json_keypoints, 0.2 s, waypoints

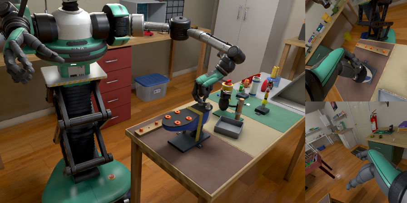R 527 -187 409, 63 56 -54, 70 -72 6, 96, tips 15 -12 123, 21 106 124, 4 106 125, -13 107 122, -28 104 102. L 488 397 171, 0 0 -100, 40 92 0, 5, tips 15 -37 124, 24 -54 125, 5 -58 125, -10 -43 56, -22 -42 51. Base. Camera 1135 -254 614, -75 47 -46, 51 86 5
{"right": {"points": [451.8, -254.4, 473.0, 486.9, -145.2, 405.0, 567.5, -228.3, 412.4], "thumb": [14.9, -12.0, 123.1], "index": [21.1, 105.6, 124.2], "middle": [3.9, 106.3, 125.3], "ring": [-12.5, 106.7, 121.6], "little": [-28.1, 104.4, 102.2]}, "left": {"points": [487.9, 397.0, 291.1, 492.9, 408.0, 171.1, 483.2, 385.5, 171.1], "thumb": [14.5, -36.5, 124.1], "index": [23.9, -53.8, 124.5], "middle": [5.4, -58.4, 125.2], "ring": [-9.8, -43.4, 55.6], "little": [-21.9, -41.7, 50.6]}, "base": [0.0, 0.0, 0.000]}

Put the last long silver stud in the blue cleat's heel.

{"right": {"points": [451.4, -254.8, 473.2, 486.4, -145.7, 405.2, 567.1, -228.8, 412.4]}, "left": {"points": [489.6, 396.6, 293.7, 495.4, 403.4, 173.6, 482.1, 388.4, 173.8], "thumb": [13.6, -50.4, 119.2], "index": [22.5, -48.6, 122.5], "middle": [5.4, -49.4, 121.2], "ring": [-9.9, -43.7, 55.5], "little": [-21.3, -41.2, 51.4]}, "base": [0.4, -0.4, 0.000]}
